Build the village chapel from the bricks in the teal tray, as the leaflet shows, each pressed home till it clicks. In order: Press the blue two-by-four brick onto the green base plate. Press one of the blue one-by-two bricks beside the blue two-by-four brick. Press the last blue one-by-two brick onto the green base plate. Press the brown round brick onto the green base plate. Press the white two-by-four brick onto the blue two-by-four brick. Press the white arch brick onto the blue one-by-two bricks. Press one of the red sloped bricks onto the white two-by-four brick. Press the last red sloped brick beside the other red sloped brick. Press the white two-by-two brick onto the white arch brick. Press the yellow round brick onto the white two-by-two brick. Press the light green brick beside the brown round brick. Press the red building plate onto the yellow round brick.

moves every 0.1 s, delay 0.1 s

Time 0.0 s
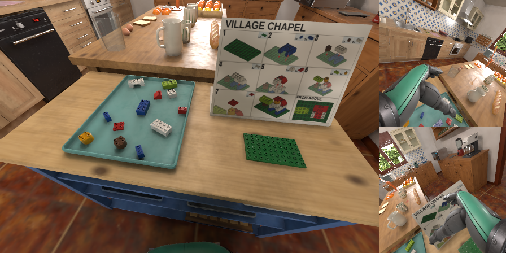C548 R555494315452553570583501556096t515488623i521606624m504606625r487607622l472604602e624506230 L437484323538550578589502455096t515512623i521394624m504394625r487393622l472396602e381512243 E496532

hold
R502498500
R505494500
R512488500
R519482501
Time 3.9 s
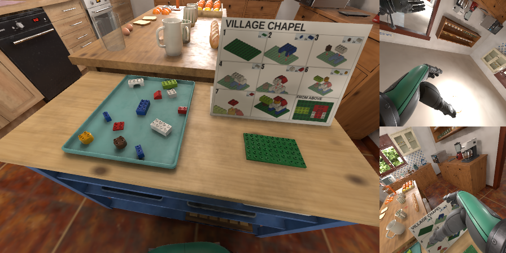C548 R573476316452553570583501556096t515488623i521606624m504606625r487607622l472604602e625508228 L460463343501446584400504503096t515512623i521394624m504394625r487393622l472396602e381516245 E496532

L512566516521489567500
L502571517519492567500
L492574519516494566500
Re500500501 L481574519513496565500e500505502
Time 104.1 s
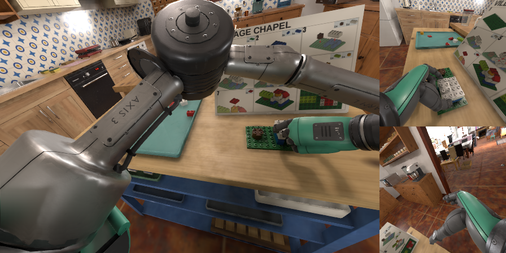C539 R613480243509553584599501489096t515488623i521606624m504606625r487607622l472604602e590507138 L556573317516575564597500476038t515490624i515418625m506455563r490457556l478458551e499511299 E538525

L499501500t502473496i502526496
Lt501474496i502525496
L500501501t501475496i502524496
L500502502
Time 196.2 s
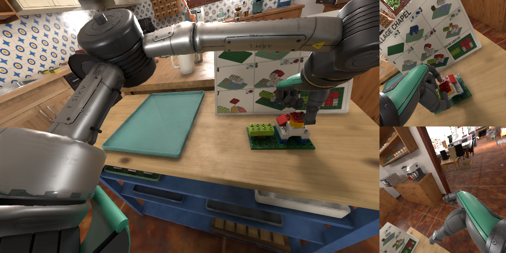C539 R613480243509553584599501489096t515488623i521606624m504606625r487607622l472604602e590507138 L558561319505600499485500401016t517475606i517431607m507457573r490460565l479461559e469507315 E538525

Lt500497500i500503500m500500501r500500501l500500501
Lt500498501i500504501r500500501l500500501
Lt500498501i500503501
Li501504501
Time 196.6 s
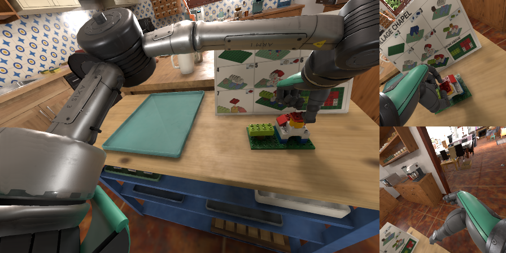C539 R613480243509553584599501489096t515488623i521606624m504606625r487607622l472604602e590507138 L558561319505600499485500401010t517472606i518435607m507457574r490460566l478461559e469507315 E538525

Lt501497500i501505500
Lt501497500i501505500
Lt500497500i500504500
Lt500497500
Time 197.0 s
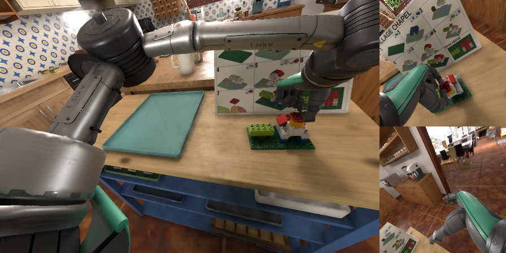C539 R613480243509553584599501489096t515488623i521606624m504606625r487607622l472604602e590507138 L558561319505600499485500401004t518468606i519441608m507457575r490460566l478461560e469507315 E538525

Lt500497500
Lt500497500
Lt500499499i500502499m500500499
Lt500496497i501506497m500500497r500500498l501500498
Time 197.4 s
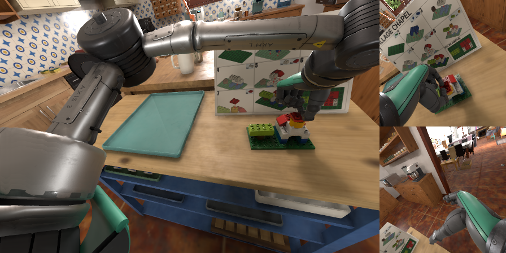C539 R613480243509553584599501489096t515488623i521606624m504606625r487607622l472604602e590507138 L558561319505600499485500401000t518465606i518443608m507457575r490460566l478461560e469507315 E538525

L500500500t500501500i500501500m499500500r500500499l501500500
L500505500t500497499i500502499m500500499r500500499l500500499
L500510500t500500502i499497502m500500502r500500501l500500501
L500512500
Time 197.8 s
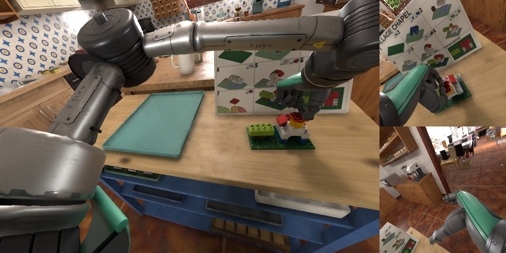C539 R613480243509553584599501489096t515488623i521606624m504606625r487607622l472604602e590507138 L558562319505600499485500401000t518463605i519446607m506457573r490460565l479461559e469507315 E538525

L499512499i499497502
L499514500i499496502
L500515500t500502502i499496503
L500515500
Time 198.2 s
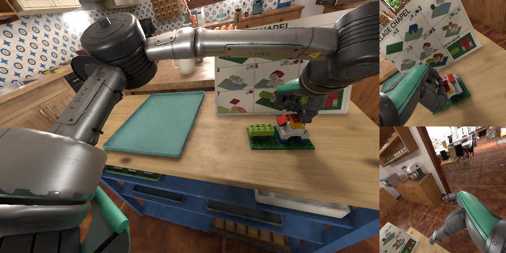C538 R613480243509553584599501489096t515488623i521606624m504606625r487607622l472604602e590507138 L559564319507600500485501401000t517461605i519446605m506457575r490460566l479461560e469508316 E538525

Lt500500501i499498502m500500499
Lt501496499i500502501m500500497r500500498l500500498
Lt501492497i501506499r500500497l501500497
L500513500t501492497i501507499m500500497r500500497
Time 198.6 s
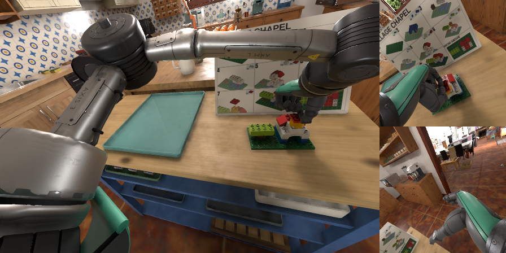C538 R613480243509553584599501489096t515488623i521606624m504606625r487607622l472604602e591507138 L559564319507600500485501401000t517461604i519445604m507457573r490460565l479461559e469509316 E538525

L500506499m500500497r500500497l501499497
L500500499m500500497r500500497
L500494499m500500497r500500497l500500498
L500489499t500504503i499495504m500499504r500499504l500501504
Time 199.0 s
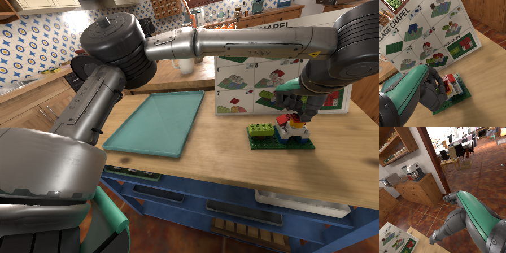C539 R613480243509553584599501489096t515488623i521606624m504606625r487607622l472604602e590507138 L558564319506600499485500401000t518458603i519447604m507457569r490460561l479460555e469508315 E538525

L500490499i499495503m500498504
Li499496502m499499504l500500504
Lr500500502
R500500500 L500500500m500501501r500501501
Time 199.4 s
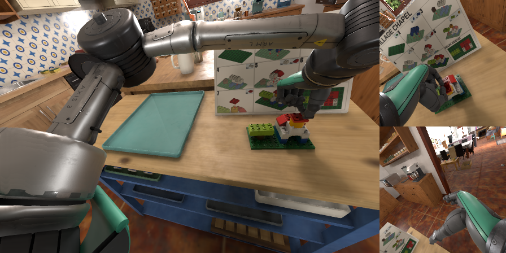C539 R613480243509553584599501489096t515488623i521606624m504606625r487607622l472604602e590507138 L558561319505600499485500401000t518462606i519443608m506455572r490459565l479461559e469507315 E538525

L500497500m500501501
L499493500500500499500t500502500i500499500
L496486502500500497500t500504500i500497500
L493479504499501495500t500502500i500499500
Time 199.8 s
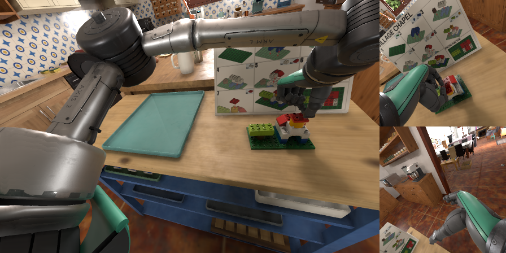C539 R613480243509553584599501489096t515488623i521606624m504606625r487607622l472604602e590507138 L558559319506600499485500401000t518463606i518443608m506456574r490460566l479461559e468506315 E538525

L485473508498501492500t500506501i499494500
L476470513498501489500t499506500i499495500
L467472519498501487500t500506500i499494500
L460479523498501486500t500504500i500497500
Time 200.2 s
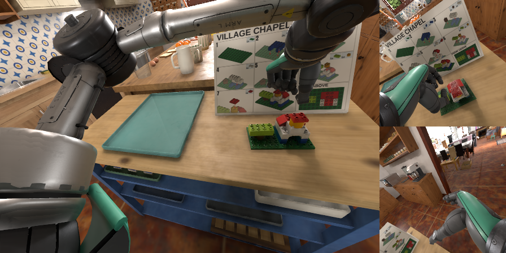C539 R613480243509553584599501489096t515488623i521606624m504606625r487607622l472604602e590507138 L552549322517598497484500401007t518469607i518437608m506456574r490460566l479461559e456505316 E538525

L456486526497502485500t500505500i500495500
L454492527497502485500t499505501i499497500
L454498527497501485500t499505500i499495500
L456504525497501486500t498509501i499491500
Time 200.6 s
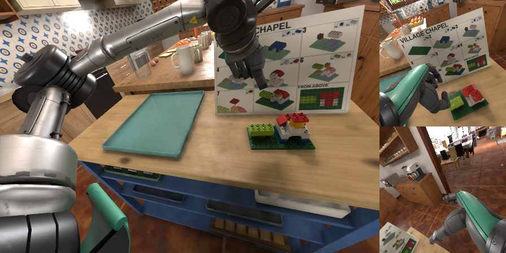C539 R613480243509553584599501489096t515488623i521606624m504606625r487607622l472604602e590507138 L535542333539592493481500402015t517475607i517432608m506456574r490460566l479461559e428514316 E538525

L462507521497501488500t498512505i498487505
L471508517498501490500
L482506511499501493500
L491504506
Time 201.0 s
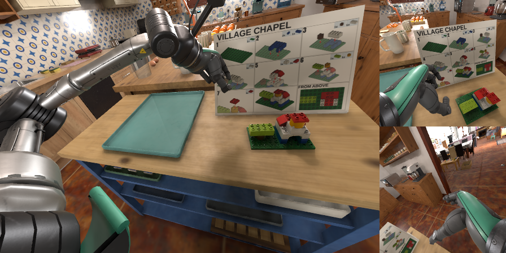C539 R613480243509553584599501489096t515488623i521606624m504606625r487607622l472604602e590507138 L520544342555583489480500402034t515487611i515419612m506456574r490460566l479461559e407526307 E538525

L497502502499500499500
hold
hold
hold
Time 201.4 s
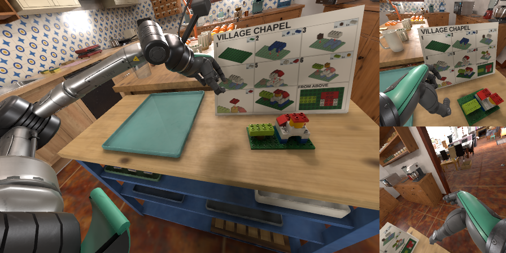C539 R613480243509553584599501489096t515488623i521606624m504606625r487607622l472604602e590507138 L517545343558581487479500402036t515489612i515418613m506456574r490460566l479461559e403528305 E538525

hold
hold
hold
hold
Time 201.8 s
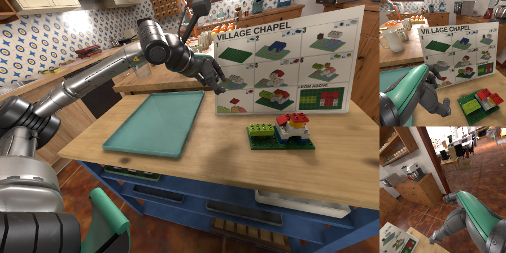C539 R613480243509553584599501489096t515488623i521606624m504606625r487607622l472604602e590507138 L517545343557581488479500402036t515489612i515418613m506456574r490460566l479461559e404528305 E538525

hold
hold
hold
hold
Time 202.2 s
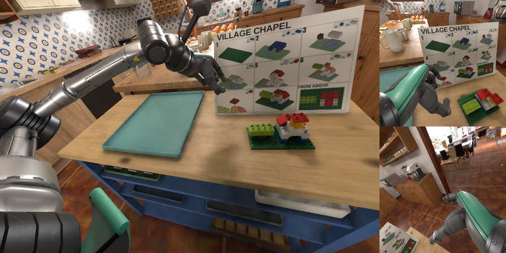C539 R613480243509553584599501489096t515488623i521606624m504606625r487607622l472604602e590507138 L517545343557581488479500402036t515489612i515418613m506456574r490460566l479461559e404528305 E538525

done
